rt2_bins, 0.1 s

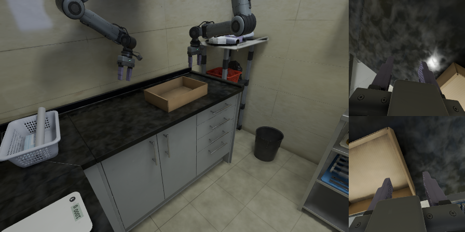R 248 -94 987, 5 3 -100, 59 -80 0, 64. L -20 330 992, -33 21 -92, 79 -47 -39, 52. Base. Camera -1046 -55 1338, 86 8 -51, 6 -100 -6

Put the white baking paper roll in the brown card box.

0 140 116 133 129 127 127 82 127 139 132 136 127 130 113 128 128 128
